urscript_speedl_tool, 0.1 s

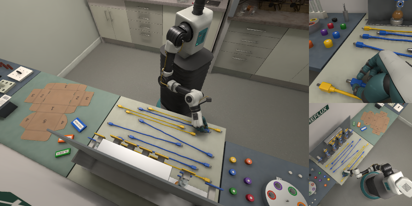R 300 838 369, 60 75 -28, -37 -5 -93, 2, tips 16 35 123, 16 60 123, 6 44 72, -10 40 64, -21 39 58. Base. Camera 1679, -3 82 57, 100 4 0

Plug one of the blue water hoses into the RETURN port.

speedl(in_tool([-0.019, -0.004, 0.013, 0.00, 0.00, 0.00]), a=5)
rq_move(223)
set_thumb([-0.009, -0.093, 0.024])
set_index([-0.013, 0.080, 0.027])
set_middle([0.000, 0.001, 0.012])
set_ring([0.000, 0.000, 0.015])
set_little([-0.001, 0.000, 0.013])
set_base([0.000, 0.000, 0.00])
